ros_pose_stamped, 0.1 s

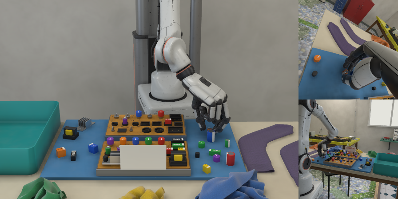R 561 27 44, 0 0 -100, 58 82 0, 21, tips 21 45 176, 34 87 178, 9 87 178, -14 57 94, -30 55 84. Base. Camera 1850 -422 684, -91 17 -37, 19 98 -1
pose: {position: {x: 0.5609, y: 0.0266, z: 0.0442}, orientation: {x: -0.303, y: -0.953, z: -0.001, w: 0.001}}
gripper: {position: 0.0208}
thumb: {thumb_x: 0.0211, thumb_y: 0.0453, thumb_z: 0.1763}
index: {index_x: 0.0337, index_y: 0.0875, index_z: 0.1781}
middle: {middle_x: 0.0092, middle_y: 0.0873, middle_z: 0.1777}
ring: {ring_x: -0.0139, ring_y: 0.0570, ring_z: 0.0936}
little: {little_x: -0.0303, little_y: 0.0554, little_z: 0.0844}
base: {forward: 0.0000, left: 0.0000, turn_left: 0.000}

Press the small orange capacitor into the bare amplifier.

pose: {position: {x: 0.5604, y: 0.0261, z: 0.0425}, orientation: {x: -0.303, y: -0.953, z: -0.001, w: 0.000}}
gripper: {position: 0.0159}
thumb: {thumb_x: 0.0212, thumb_y: 0.0493, thumb_z: 0.1762}
index: {index_x: 0.0337, index_y: 0.0825, index_z: 0.1781}
middle: {middle_x: 0.0092, middle_y: 0.0823, middle_z: 0.1777}
ring: {ring_x: -0.0139, ring_y: 0.0571, ring_z: 0.0938}
little: {little_x: -0.0299, little_y: 0.0554, little_z: 0.0843}
base: {forward: -0.0001, left: 0.0002, turn_left: 0.000}
